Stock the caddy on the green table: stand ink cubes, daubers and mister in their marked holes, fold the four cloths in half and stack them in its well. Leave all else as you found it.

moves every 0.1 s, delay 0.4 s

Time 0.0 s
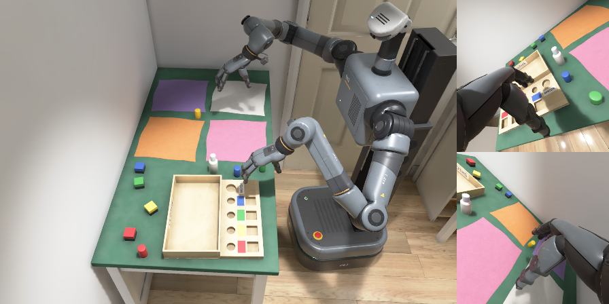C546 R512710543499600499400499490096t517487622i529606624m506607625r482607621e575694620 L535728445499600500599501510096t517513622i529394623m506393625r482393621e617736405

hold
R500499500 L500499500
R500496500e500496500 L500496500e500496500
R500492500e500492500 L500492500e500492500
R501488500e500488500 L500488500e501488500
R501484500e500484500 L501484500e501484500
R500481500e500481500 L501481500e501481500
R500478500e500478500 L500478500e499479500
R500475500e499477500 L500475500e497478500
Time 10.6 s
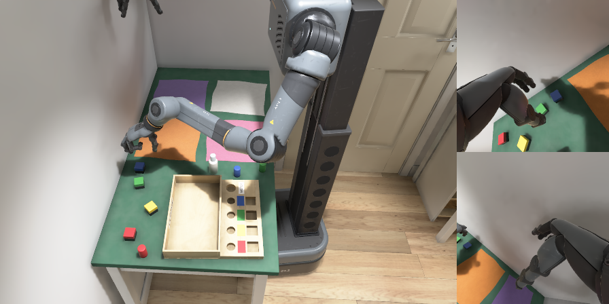C546 R434630536499600499400499491096t517487622i529606623m506607625r482607621e498614613 L430724469500600499600500496062t517491624i527413625m506412625r487459566e532673421

L497509503t500503500
hold
hold
hold
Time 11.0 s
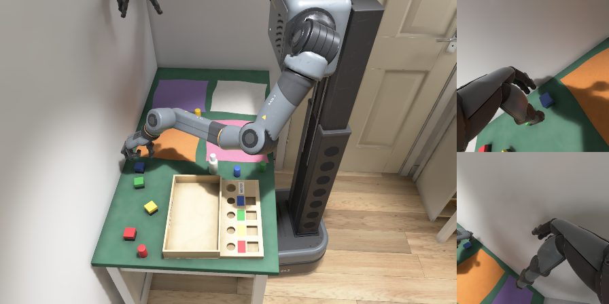C546 R434630536499600499400499491096t517487622i529606623m506607625r482607621e498614613 L425738474500600500600500494053t517487624i527417625m506417625r487460566e528675430

L499502500t500500499i500501500
L497506501t500498500i500502500m500501500
L495509502t500497500i500501500m500502500r500500499
L493511502i500501500r500499500
L493515502t500498500i500501500
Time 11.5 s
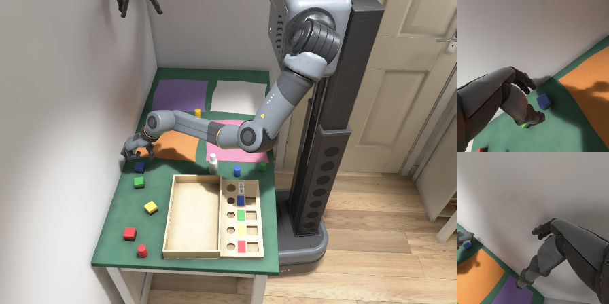C546 R434630536499600499400499491096t517487622i529606623m506607625r482607621e498614613 L424740475499600500600500494056t517489624i527417625m506417625r487460567e527675432

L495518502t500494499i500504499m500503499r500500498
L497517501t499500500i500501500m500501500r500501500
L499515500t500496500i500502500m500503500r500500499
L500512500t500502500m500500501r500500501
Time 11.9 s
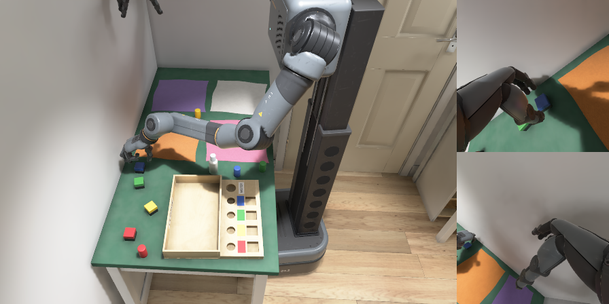C546 R434630536499600499400499491096t517487622i529606623m506607625r482607621e498614613 L422744476500600500600500494052t517487624i527418625m506419625r487460566e525675434

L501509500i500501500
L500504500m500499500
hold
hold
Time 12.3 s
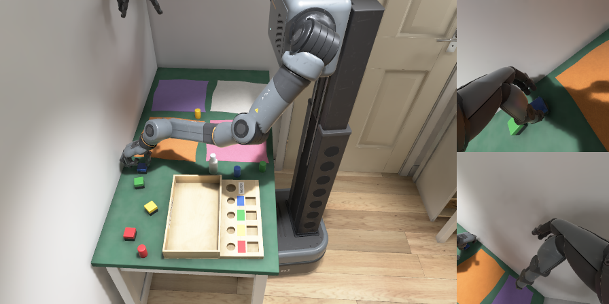C546 R434630536499600499400499491096t517487622i529606623m506607625r482607621e498614613 L420751476500600500600500494049t517486624i527420625m506421624r487460566e523674439

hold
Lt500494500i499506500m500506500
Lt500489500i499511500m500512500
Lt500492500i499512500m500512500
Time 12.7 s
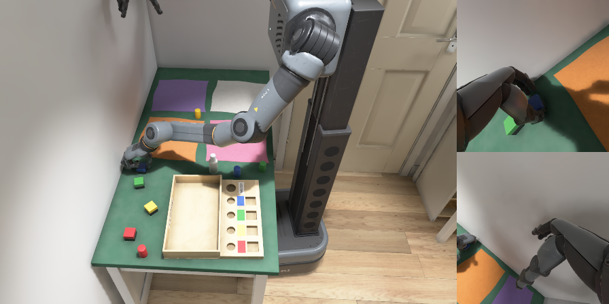C546 R434630536499600499400499491096t517487622i529606623m506607625r482607621e498614613 L420754476500600500600500494049t517486623i526421625m506421625r487460566e522674441

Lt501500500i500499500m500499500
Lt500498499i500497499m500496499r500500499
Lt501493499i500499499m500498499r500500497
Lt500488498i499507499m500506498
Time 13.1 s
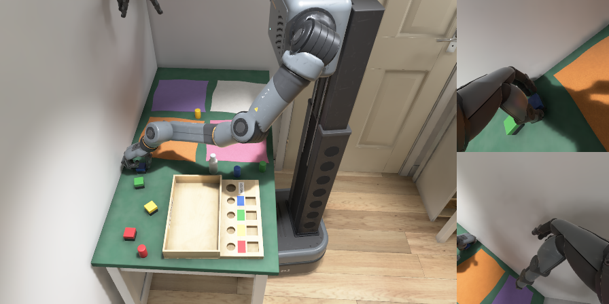C546 R434630536499600499400499491096t517487622i529606623m506607625r482607621e498614613 L420753476499600500600501494043t517484623i526424625m506424625r487460567e522674441

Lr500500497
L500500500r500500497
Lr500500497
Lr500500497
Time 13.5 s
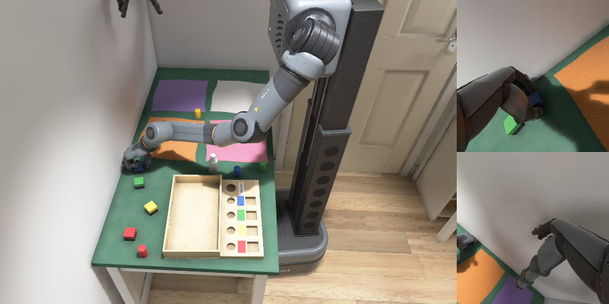C546 R434630536499600499400499491096t517487622i529606623m506607625r482607621e498614613 L420753476500600500600500494035t517479623i526428624m506427624r487460566e522674441

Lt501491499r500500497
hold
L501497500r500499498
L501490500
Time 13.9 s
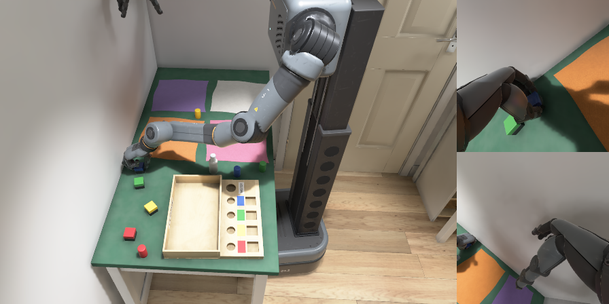C546 R434630536499600499400499491096t517487622i529606623m506607625r482607621e498614613 L420753476499600500600501494030t517476623i526430625m506429624r487460561e522674441

L502482500
L503474500t502491498m500504500r500499499e504499483
L509469498
L518467495
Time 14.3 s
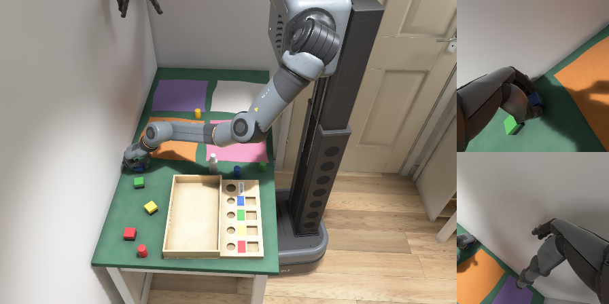C546 R434630536499600499400499491096t517487622i529606623m506607625r482607621e498614613 L420753476499600500600501494030t516477624i526430625m506430624r487459558e523675440

L529475491
L537487487501500502500
L542497484501499503500
L544500483500499502500
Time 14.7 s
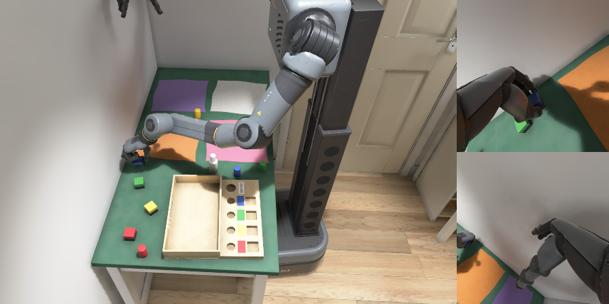C546 R434630536499600499400499491096t517487622i529606623m506607625r482607621e498614613 L421744476499600500600501494030t517477624i526430625m506430624r487458557e525675433

L544501483500499502500e541499478
L543501484
L543501484500500502500
L543501484500500502500
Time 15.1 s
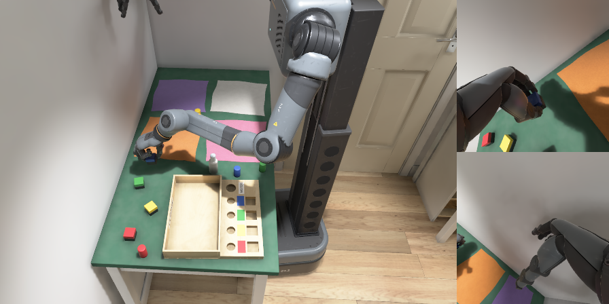C546 R434630536499600499400499491096t517487622i529606623m506607625r482607621e498614613 L437736471496600501600504494030t517477623i526430625m506430625r487458557e540677422

L544501484500499502500
L544501483500499502500
L543501484500499502500
L542501484500499502500e542482490
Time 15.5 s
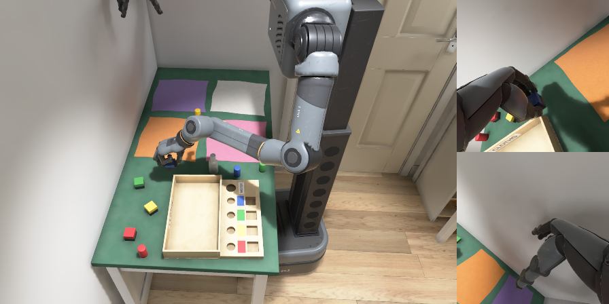C546 R434630536500600499400499491096t517487622i529606623m506607625r482607621e498614613 L456736463493600500600507495030t517477623i526430625m506430625r487458557e559676414

L543501484500500502500
L543501483500500502500
L543501484500499502500
L544501484500499502500
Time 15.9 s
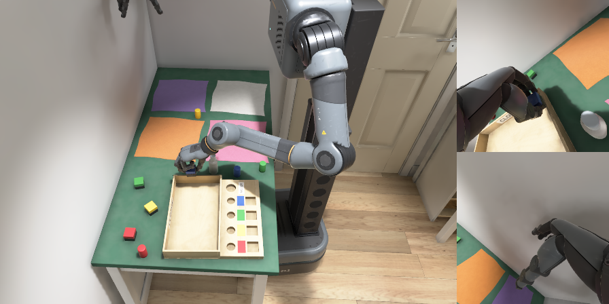C546 R434630536499600499400499491096t517487622i529606623m506607625r482607621e498614613 L474736456489599500599511497030t517477623i526430625m506430625r487458557e579671409

L543501484501499502500
L543501484500499502500
L542504484500499502500
L541508484500499502500
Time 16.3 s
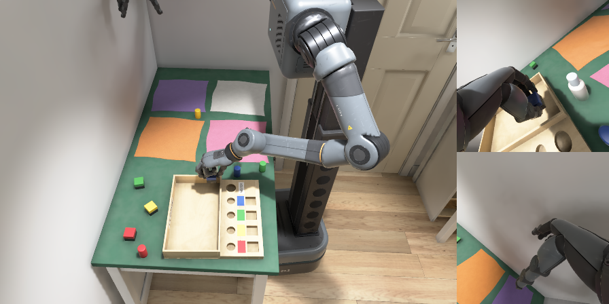C546 R434630536499600499400499491096t517487622i529606623m506607625r482607621e498614613 L493736449486599500599514497030t517477623i526430625m506430625r487458557e598661407

L536514486
L528519490500500501500
L520520493
L514517495
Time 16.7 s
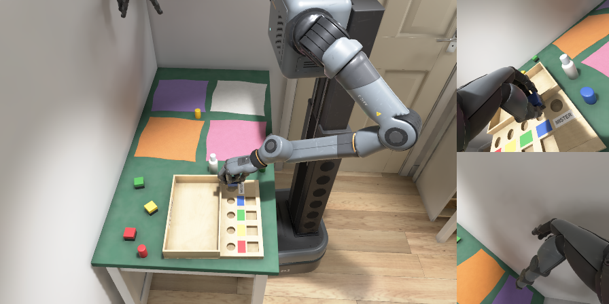C546 R434630536499600499400499491096t517487622i529606623m506607625r482607621e498614613 L511737442483599501598517499030t517477623i526430625m506430625r487458557e618651416

L508511497
L503504498
hold
L500500500
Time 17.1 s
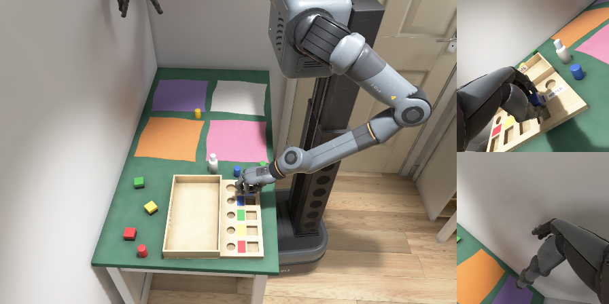C546 R434630536499600499400499491096t517487622i529606623m506607625r482607621e498614613 L524744437481598501598519499030t517477623i526430625m506430625r487458557e628650436

Lt500491498r500499499
L499500500
L499501499
L498502499
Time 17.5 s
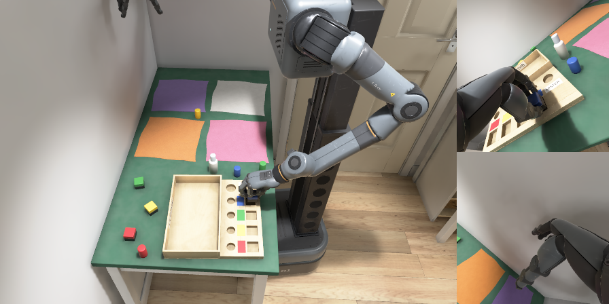C546 R434630536499600499400499491096t517487622i529606623m506607625r482607621e498614613 L526747436481598501598519499030t517477623i526430625m506430625r487458557e628651440

L497502498
L498503498500501500500
L499504499
L499504500
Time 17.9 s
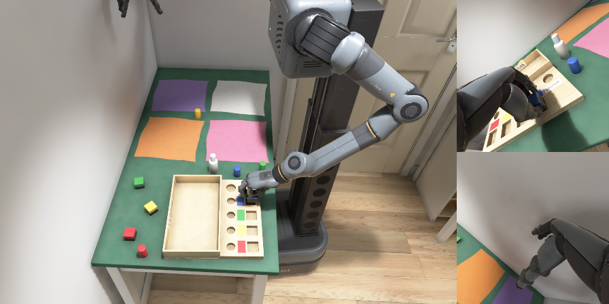C546 R434630536499600499400499491096t517487622i529606623m506607625r482607621e498614613 L526747436481598501598519499030t517477623i526430625m506430625r486457556e628651440

L500504500
L500504500
L500504500
L500504500
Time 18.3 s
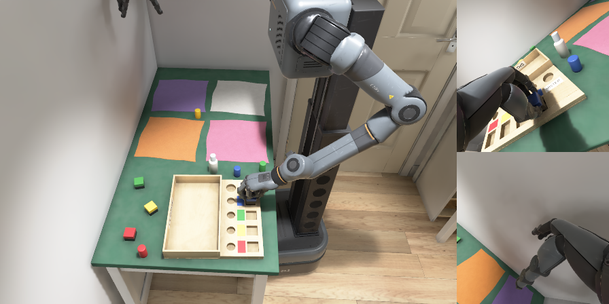C546 R434630536499600499400499491096t517487622i529606623m506607625r482607621e498614613 L525748435481598501598519498030t517477623i526430625m506430625r486457556e627652439

L500504500
L500504500
L500500500
hold
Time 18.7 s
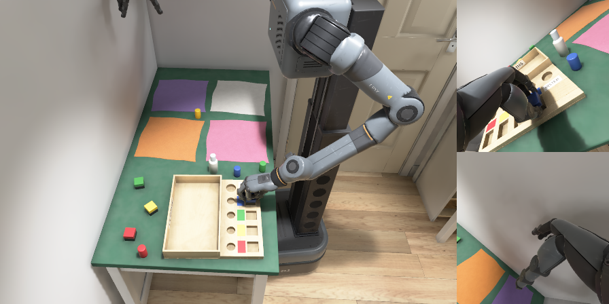C546 R434630536499600499400499491096t517487622i529606623m506607625r482607621e498614613 L525750435481598501598519498030t517477623i526430625m506430625r486457556e627654440

hold
hold
hold
hold
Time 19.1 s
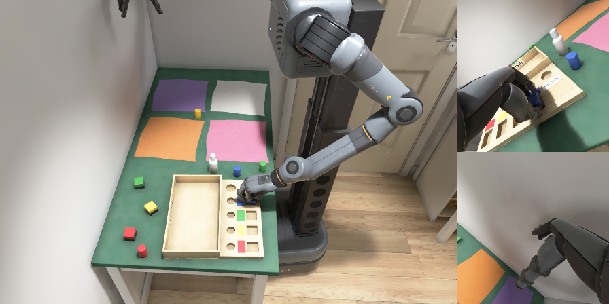C546 R434630536499600499400499491096t517487622i529606623m506607625r482607621e498614613 L525751435481598501598519498030t517477623i526430625m506430625r486457556e626654440

Lt501492499i500504499m500503499
Lt501497500i500502500m500501500
Lt500501500i500499500m500499500
L501500500i500499500m500499500
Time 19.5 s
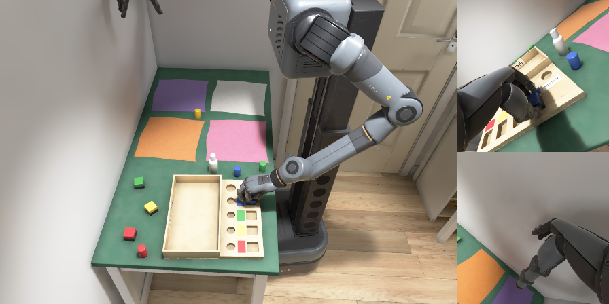C546 R434630536499600499400499491096t517487622i529606623m506607625r482607621e498614613 L525751435481598501598519498030t517477623i526430625m506430625r486457556e626654440

Lt500502500i500498500m500498500
Lt500503500i500498500m500498500
Lt500505500i500495500m500495500r500500501
Lt500507500r500501505
Lt500507500
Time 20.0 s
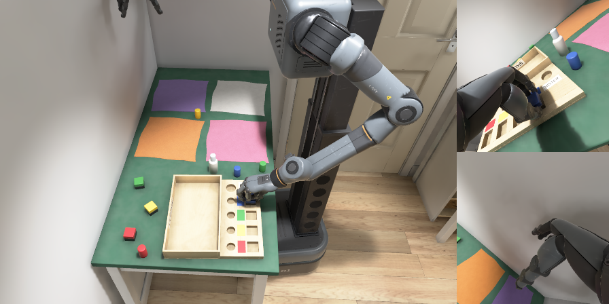C546 R434630536499600499400499491096t517487622i529606623m506607625r482607621e498614613 L525751435481598501598519498033t517478623i526429625m506429625r486457556e626654440

Lt500506500r500501505
Lr500501505
Lr500501505
Lt500504501r500501504
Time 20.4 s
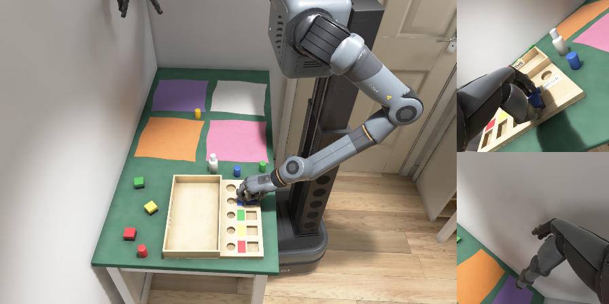C546 R434630536499600499400499491096t517487622i529606623m506607625r482607621e498614613 L525751435481598501598519498040t517481623i526424625m506424625r486457558e626654441

Lr500501502
Lt500502501
Lt500498500
L500495500t500497500
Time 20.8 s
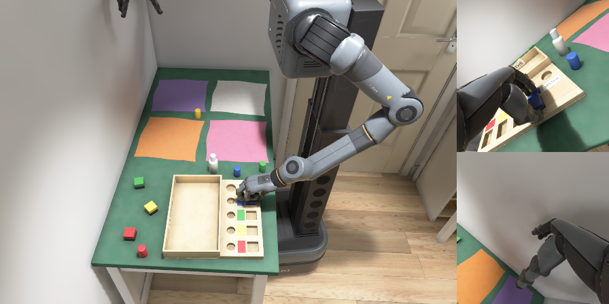C546 R434630536499600499400499491096t517487622i529606623m506607625r482607621e498614613 L525751435481598501598519498045t517484623i526423625m506423625r487459564e626654440

L499488500i500499500m500499500
L498479500
L496473500i500499500
L484476503500499499500
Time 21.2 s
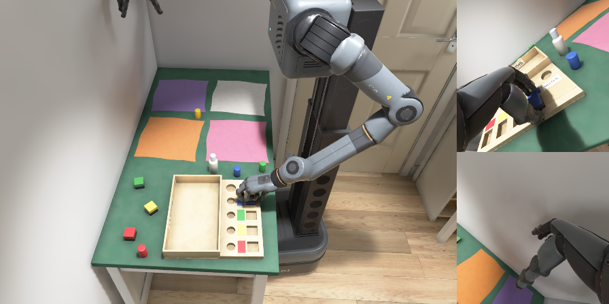C546 R434630536499600499400499491096t517487622i529606623m506607625r482607621e498614613 L525751435481598501598519498047t517487624i526423625m506423625r487460566e626654441

L469483507500498498500
L459491508500497498500
L457498508500497497500t500501500i500499500m500499500
L456500509500497497500
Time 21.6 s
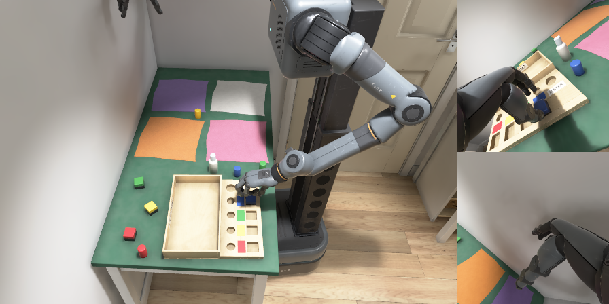C546 R434630536499600499400499491096t517487622i529606623m506607625r482607621e498614613 L525743435481598501598519498046t517485624i526422625m506422625r487460566e628648434

L456499510500497498500
L456499511500497498500e456523485
L456500510500498498500e455523490
L456500509500498498500
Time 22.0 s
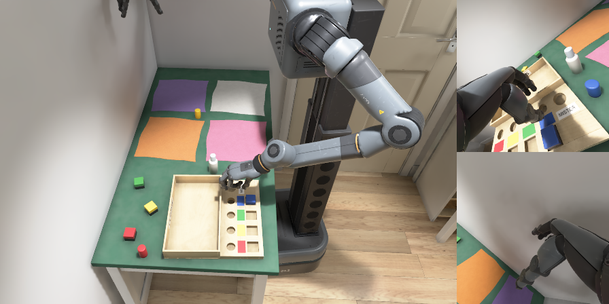C546 R434630536499600499400499491096t517487622i529606623m506607625r482607621e498614613 L509738439485599500599515502046t517485624i526422625m506422625r487460566e614652413

L456499509501497497500
L455499510500497497500
L456499510500497498500i500499500m500499500
L456499510500497498500
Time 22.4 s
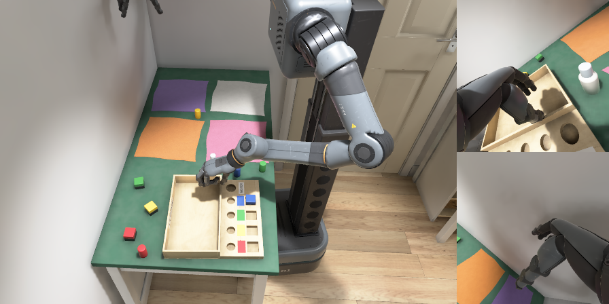C546 R434630536499600499400499491096t517487622i529606623m506607625r482607621e498614613 L490738443488599500599512506047t517485624i526422625m506421625r487460566e595662406

L456499510500497498500e456513510
L456500509500497498500
L455500509500497498500t500501500
L456499510500497498500
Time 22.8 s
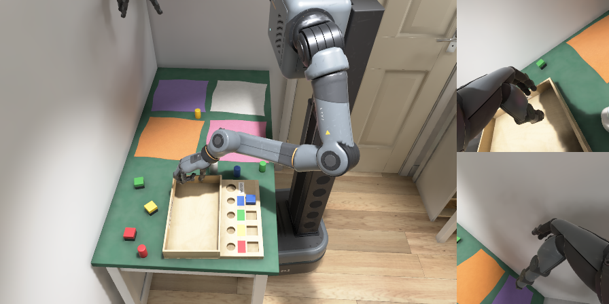C546 R434630536499600499400499491096t517487622i529606623m506607625r482607621e498614613 L471738447492600500599508511048t517485624i526421625m506421625r487460566e577672408

L456499510500497498500i500499500
L456500509500497498500
L457501509500497498500
L465508507e465495518
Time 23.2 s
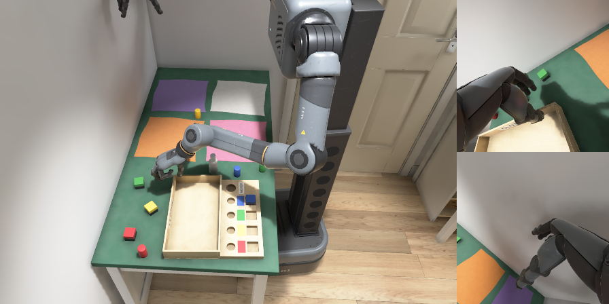C546 R434630536499600499400499491096t517487622i529606623m506607625r482607621e498614613 L451738452496600500599504515049t517486624i526421625m506421625r487460566e557677414

L474516504500499500500
L484518501
L491515500
L496509499
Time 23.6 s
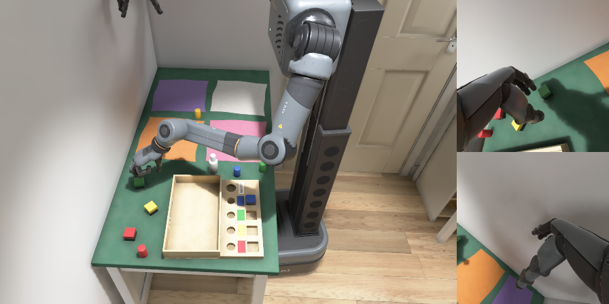C546 R434630536499600499400499491096t517487622i529606623m506607625r482607621e498614613 L432738456500600500598500519050t517486624i527420625m506420625r487460566e539677423

hold
L500501500
hold
hold
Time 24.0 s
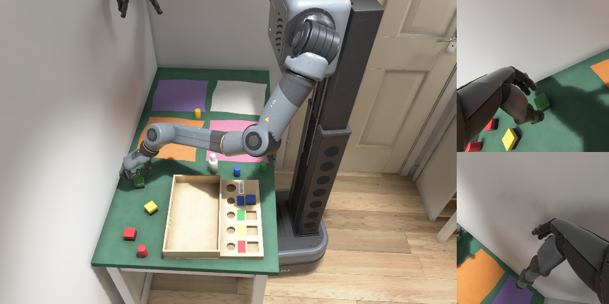C546 R434630536499600499400499491096t517487622i529606623m506607625r482607621e498614613 L424744457501600500598499520050t517486624i527420625m506420625r487460566e530676429

L500502500
L500505500i500501500
L500508500
L500511499t500499500m500501500
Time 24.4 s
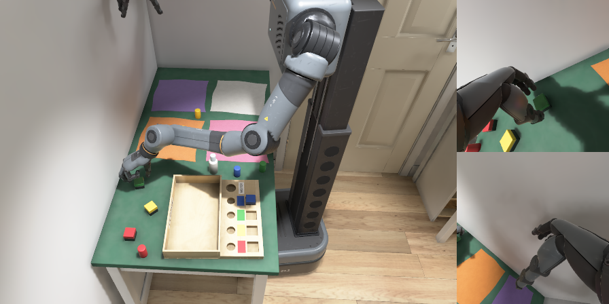C546 R434630536499600499400499491096t517487622i529606623m506607625r482607621e498614613 L423746457500600500598500520050t517486624i527420625m506420625r487460566e529676430

L500512499
L500512500i500501500
L500510500
L500507500
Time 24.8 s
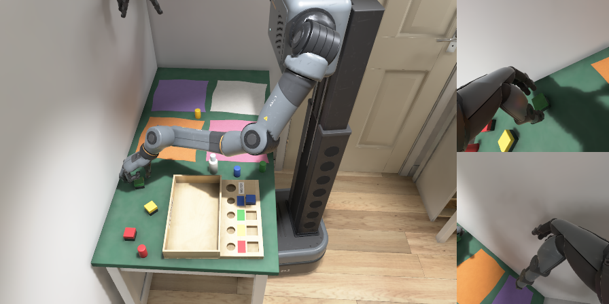C546 R434630536499600499400499491096t517487622i529606623m506607625r482607621e498614613 L423748457500600500598500520049t517486624i527420625m506420625r487460566e529676431

L500504500
hold
hold
Lt500498500i500502500m500502500
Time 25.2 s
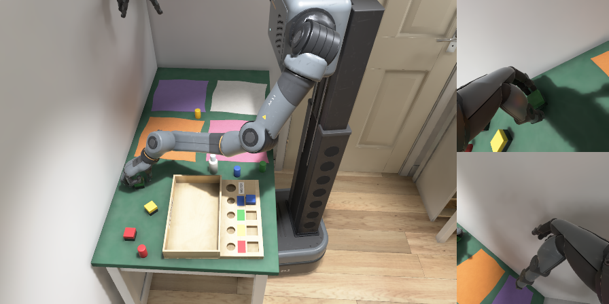C546 R434630536499600499400499491096t517487622i529606623m506607625r482607621e498614613 L423753457500600500598500520048t517486624i526421625m506421625r487460566e528676433

Lt500492500i499507500m500508500
Lt500488500i499512500m500513500
Lt500488500i499511500
Lt500495499i500503499m500503499
Lt501493498i500502499m500501498r500500497
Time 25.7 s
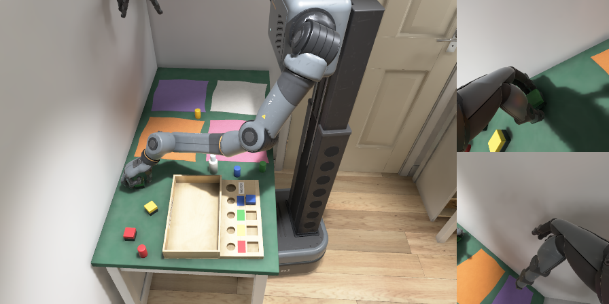C546 R434630536499600499400499491096t517487622i529606623m506607625r482607621e498614613 L423754457500600500598500520046t517485624i526422625m506422625r487460566e528676434

hold
Lt501491498i500505499m500505499r500500497
Lm500506499r500500497
hold
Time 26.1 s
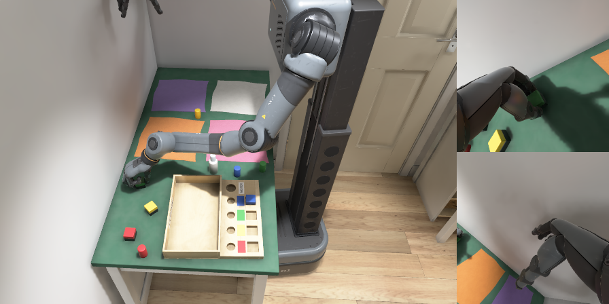C546 R434630536499600499400499491096t517487622i529606623m506607625r482607621e498614613 L423754457500600500598500520031t516478624i526430625m506431625r487460566e528676434

Lr500500497
hold
hold
L501493500r500499498
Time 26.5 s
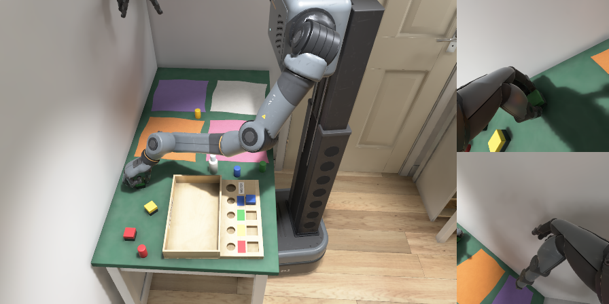C546 R434630536499600499400499491096t517487622i529606623m506607625r482607621e498614613 L423754457500600500598500520030t517477624i526430625m506431625r487460562e528676434

L501485500
L503476500
L506471499
L516470495500501500500e517499477
L527472491500502500500e526499471
